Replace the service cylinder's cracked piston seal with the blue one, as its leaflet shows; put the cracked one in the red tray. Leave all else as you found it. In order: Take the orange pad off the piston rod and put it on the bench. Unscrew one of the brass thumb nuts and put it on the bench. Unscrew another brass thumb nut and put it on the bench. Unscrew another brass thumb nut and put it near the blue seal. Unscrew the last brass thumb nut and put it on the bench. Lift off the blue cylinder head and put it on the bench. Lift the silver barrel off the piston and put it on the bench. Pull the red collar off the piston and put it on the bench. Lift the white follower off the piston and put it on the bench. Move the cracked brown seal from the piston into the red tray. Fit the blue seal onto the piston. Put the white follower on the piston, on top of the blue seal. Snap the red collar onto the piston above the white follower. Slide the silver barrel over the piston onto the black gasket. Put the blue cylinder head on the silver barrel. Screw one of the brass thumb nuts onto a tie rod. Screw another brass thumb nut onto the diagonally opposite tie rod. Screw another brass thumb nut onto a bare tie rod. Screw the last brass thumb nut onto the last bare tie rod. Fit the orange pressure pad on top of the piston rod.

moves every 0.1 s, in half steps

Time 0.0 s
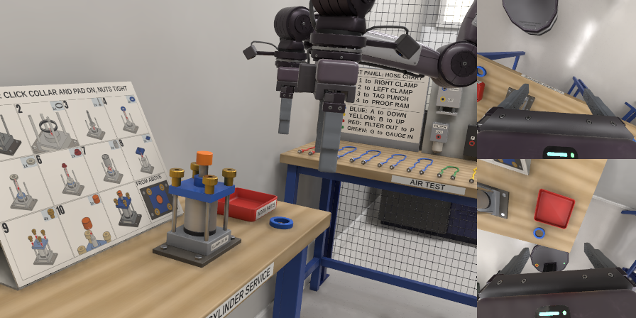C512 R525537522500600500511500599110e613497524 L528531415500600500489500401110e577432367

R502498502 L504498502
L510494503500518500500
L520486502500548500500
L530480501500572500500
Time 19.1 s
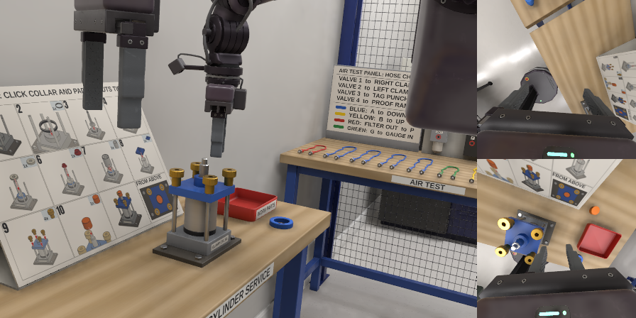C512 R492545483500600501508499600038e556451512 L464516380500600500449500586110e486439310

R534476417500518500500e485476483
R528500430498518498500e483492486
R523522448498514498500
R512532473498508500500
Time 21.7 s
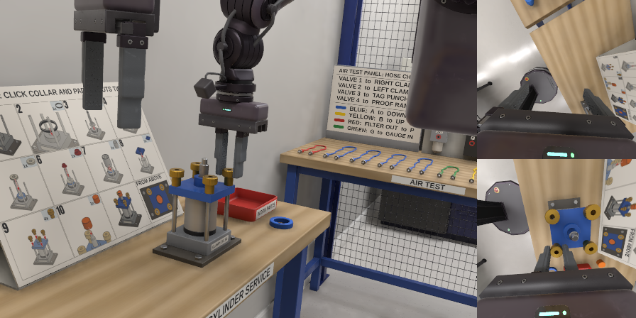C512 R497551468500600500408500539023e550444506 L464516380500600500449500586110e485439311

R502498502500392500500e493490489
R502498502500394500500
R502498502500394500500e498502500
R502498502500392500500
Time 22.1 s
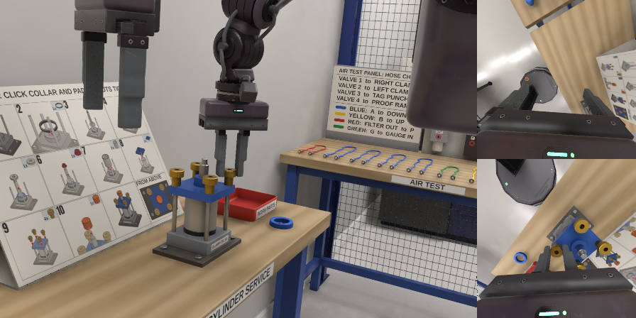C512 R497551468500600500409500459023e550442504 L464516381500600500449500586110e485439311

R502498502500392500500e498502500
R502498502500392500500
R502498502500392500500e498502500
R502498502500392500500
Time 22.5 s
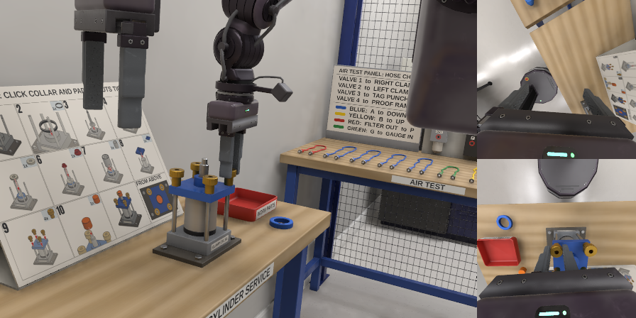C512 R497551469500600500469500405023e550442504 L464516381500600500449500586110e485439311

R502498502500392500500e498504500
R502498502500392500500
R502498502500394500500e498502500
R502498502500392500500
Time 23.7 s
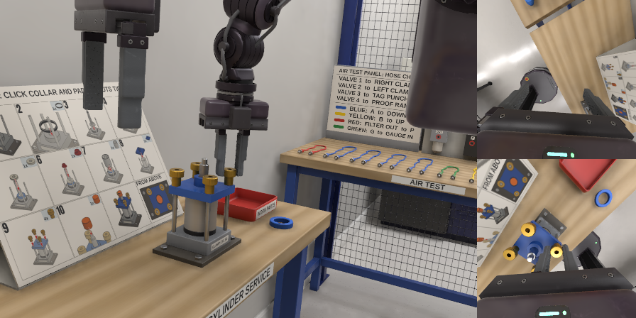C512 R497551469500600500595500532023e549438502 L464516381500600500449500586110e485439310

R502498500500498500500
hold
R502498500500500500510
hold
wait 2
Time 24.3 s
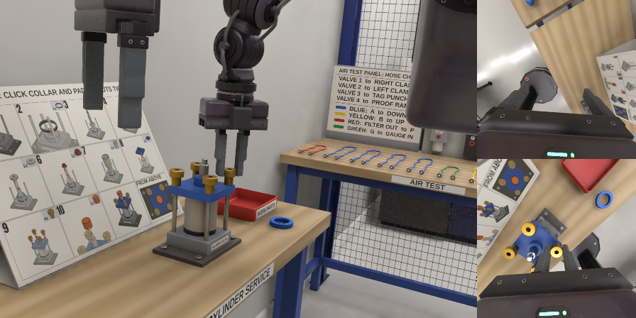C512 R497551469500600500594500533026e549438502 L464516381500600500449500586110e486439310

hold
R504500500
R504500500500508500500
R504500500500546500500
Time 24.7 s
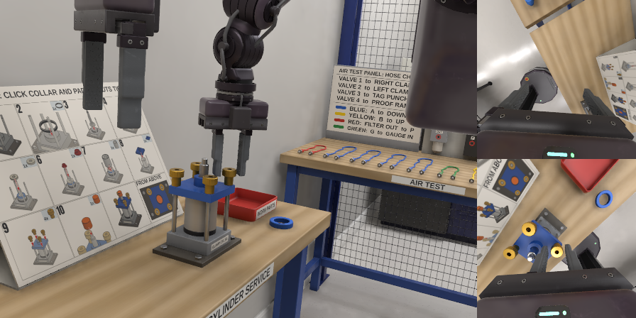C512 R497551469500600500595500531033e549439502 L464516381500600500449500586110e486439310

R504500502500586500500
R504500502500604500500
R504498500500608500500
R502498500500608500500
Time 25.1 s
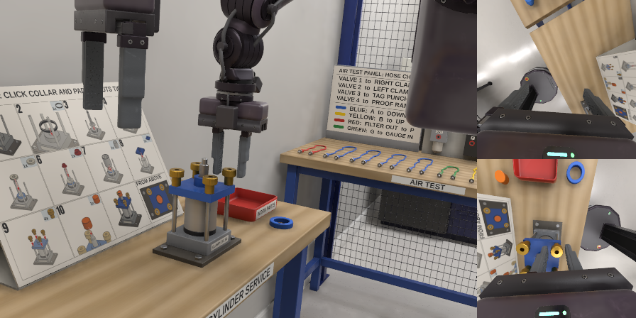C512 R497551469500600500591500459033e550444506 L464516381500600500449500586110e486439310

R502500500500606500500
R504500500500606500500
R504500500500608502500e501522508
R502500500502608502500
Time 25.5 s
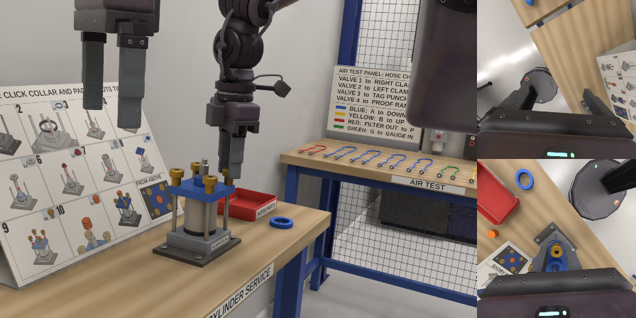C512 R497552469500600500532500405033e551450509 L464516381500600500449500586110e486439310

R502498500500608500500
R504498500500608500500
R502500500500606500500
R502500500500606500500e496502498
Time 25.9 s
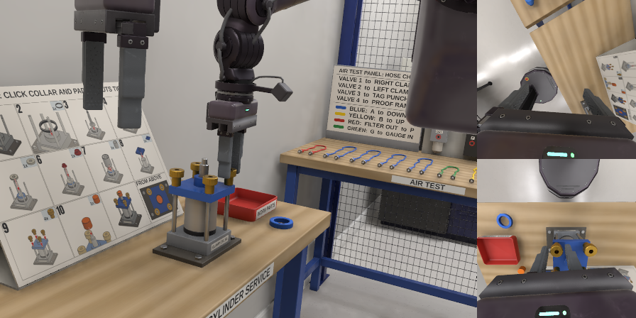C512 R497551469500600500461500408033e552456511 L464516381500600500449500586110e485439310

R504500500500608500500e496494496
R502498500500608500500e496494496
R504498500500608500500e498496498
R502498500500606500500
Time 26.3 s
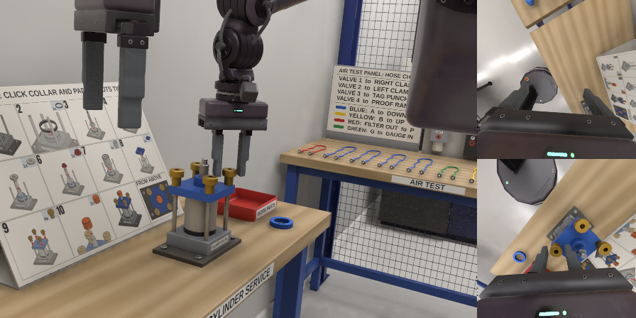C512 R497551469500600500403500476033e552454510 L464516381500600500449500586110e486439310

R502500500500606500500e496502498
R504500500500608500500
R504498500502608500500e498504500
R504500500500608500500e496496496
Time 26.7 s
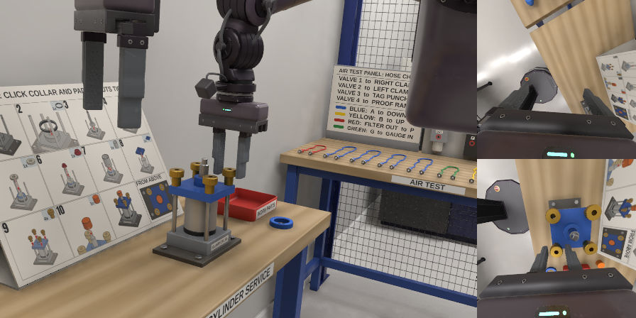C512 R497552469500600500417500555033e552455510 L464516381500600500449500586110e485439310

R502498500500608502500
R502498500500608500500e498496498
R504500500500604500500
R502498500500594500500e498506500
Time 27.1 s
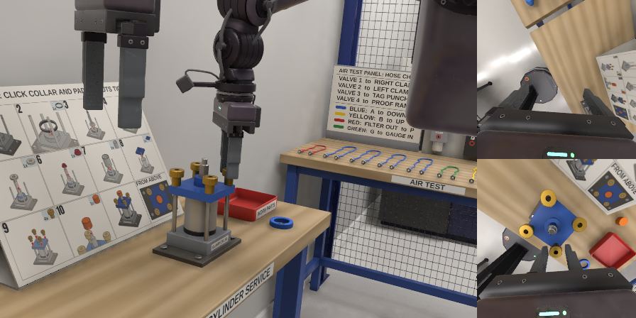C512 R497551469500600500483500599033e552455510 L464516381500600500449500586110e486439310

R504500500500578500500
R502500502500546500500
hold
R502498500
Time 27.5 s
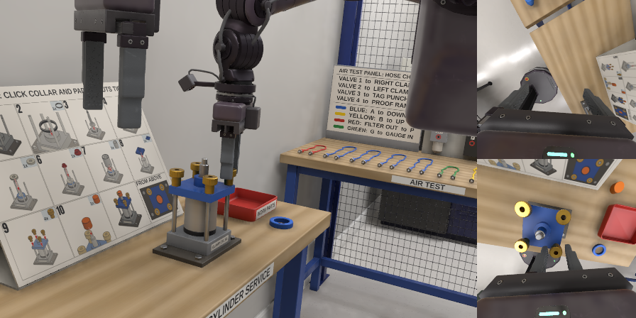C512 R497552469500600500521500598033e552457511 L464516381500600500449500586110e486439310

hold
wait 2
R502498500500500500467
hold
hold
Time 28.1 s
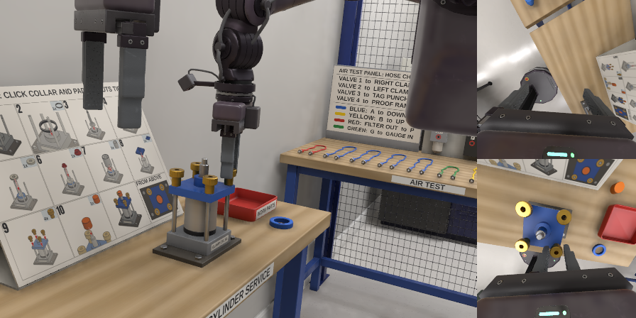C512 R497552469501600500521500598028e552456511 L464516381500600500449500586110e486439310

hold
hold
hold
R504500502500476502500
R504500502500432502500
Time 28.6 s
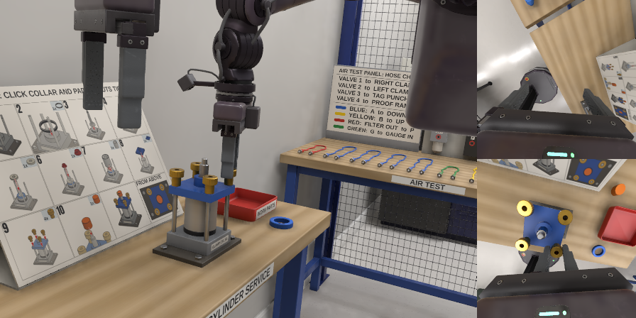C512 R497552469500600500513500599023e552456511 L464516381500600500449500586110e486439310

R504500502500402500500e495478491
R504500502500392500500
R504500502500392500500
R504500502500392500500e495476490
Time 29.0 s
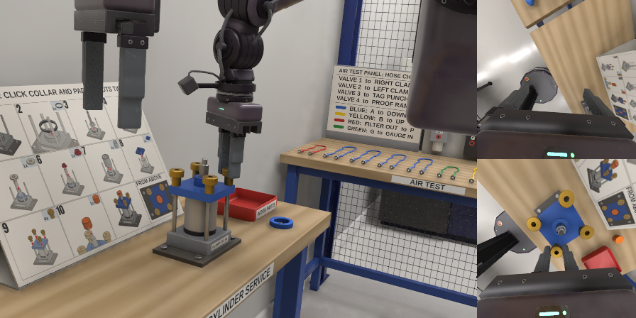C512 R497552468500600500448500585023e551452509 L464516380500600500449500586110e486439310

R504500502500392500500
R504500502500392500500
R504498502500392500500e493476485
R502498502500394500500
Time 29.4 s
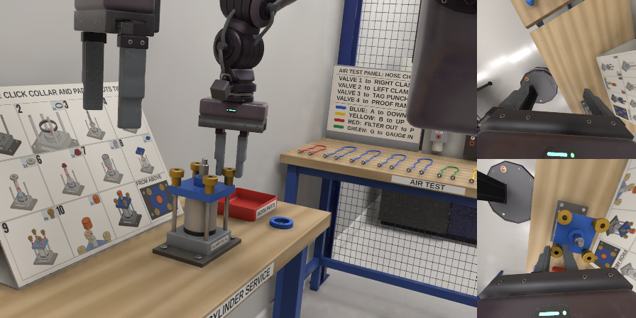C512 R497551468500600500400500509023e550446507 L464516380500600500449500586110e485439311

R502498502500394500500
R502498504500392500500
R502498504500392500500e495488490
R502498504502392500500
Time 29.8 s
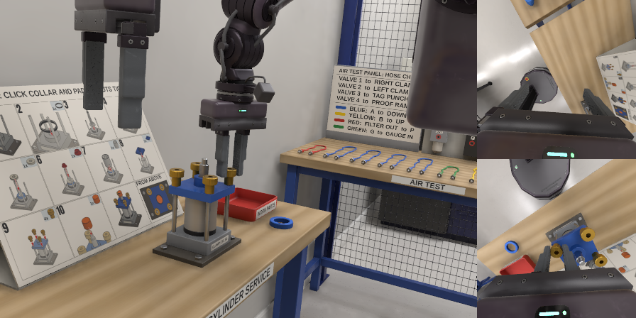C512 R497551468500600500426500433023e550442505 L464516380500600500449500586110e485439311

R502498502502392500500e496500498
R502498502500392500500
R502498502500392500500e496502498
R500498502500394500500
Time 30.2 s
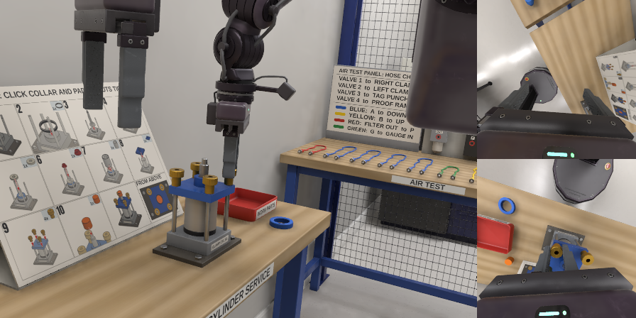C512 R497551469500600500499500400023e550442504 L464516381500600500449500586110e485439311

R500498502500394500500e498504500
R500498502500392500500
R500498502500392500500e496506500
R502498500500392500500
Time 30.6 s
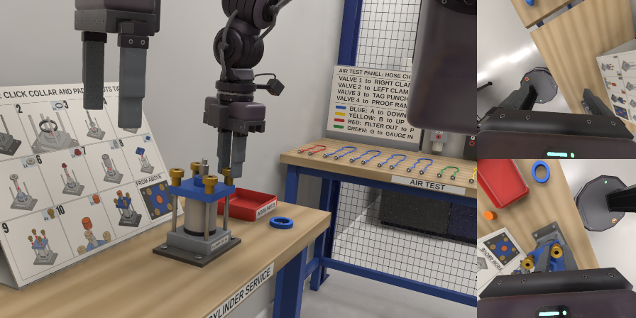C512 R497551469500600500573500431023e550442504 L464516381500600500449500586110e485439311

R502498500500392500500e498502500
R502498500500392500500
R502498500500400500500e498504500
R502498500500412500500
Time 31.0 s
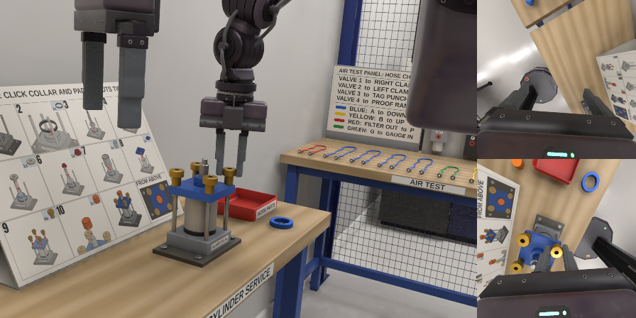C512 R497551469500600501600500496023e550441504 L464516381500600500449500586110e485439310

R502498500500438500500
R502498500500472500500
hold
hold
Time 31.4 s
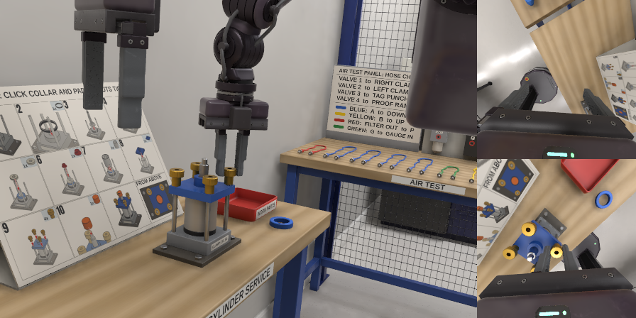C512 R497551469500600501595500533023e550440503 L464516381500600500449500586110e486439310

R502498500500500500510
hold
hold
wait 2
R504500500
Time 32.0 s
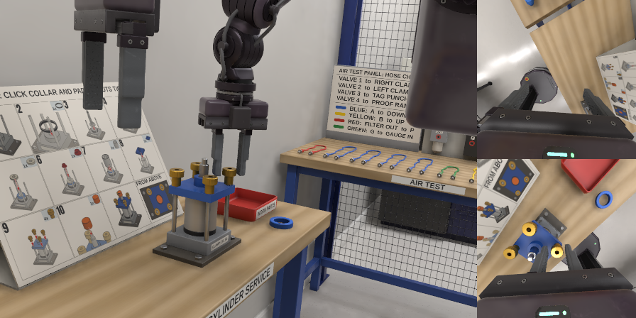C512 R497551469500600501595500533033e549440503 L464516381500600500449500586110e486439310

R504500500500508500500
R504500500500546500500
R504500500500586500500
R504500502500604500500
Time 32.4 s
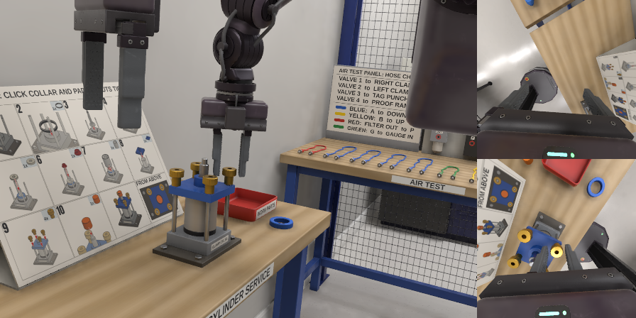C512 R497551469500600501600500499033e550443505 L464516380500600500449500586110e486439310

R504500502500606500500
R504498500500608502500
R502498500500608502500
R502500500500606500500
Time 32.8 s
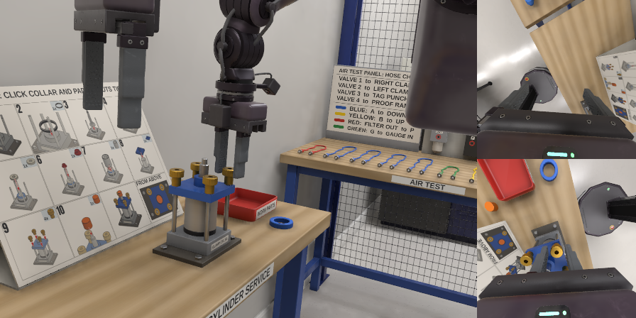C512 R497551469500600500567500426033e551449508 L464516381500600500449500586110e486439310

R502500502500606500500e499520506
R502500500500608500500
R504498500500608500500
R504500500500608500500e500518504
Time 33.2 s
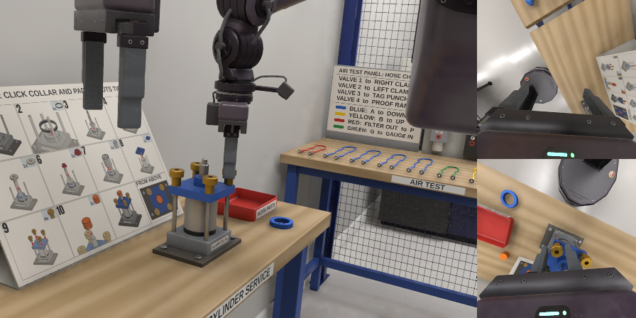C512 R497551469500600500491500400033e552454510 L464516381500600500449500586110e486439310

R502500500500608502500e496496496
R504498500502606500500
R504498498500606500500e496504498
R502500500500608500500e496502498
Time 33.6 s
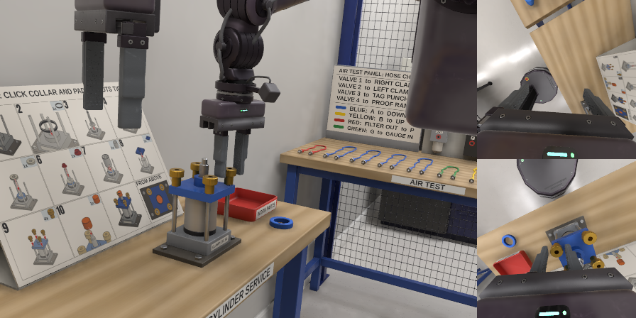C512 R497551469500600500421500439033e552455510 L464516381500600500449500586110e486439310

R502500502500608500500e496504498
R504500500500608500500e498496498
R504498500500608500500
R502498500500606500500e496502498
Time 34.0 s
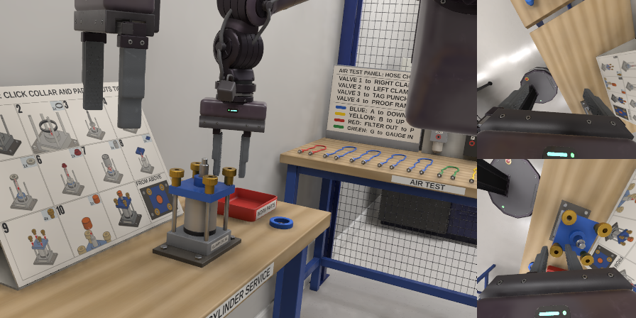C512 R497551469500600500402500517033e552455510 L464516381500600500449500586110e486439310

R502500500500606500500e496500498
R502498500500608502500e498500498
R504500500500608500500e498496498
R504498500500608500500
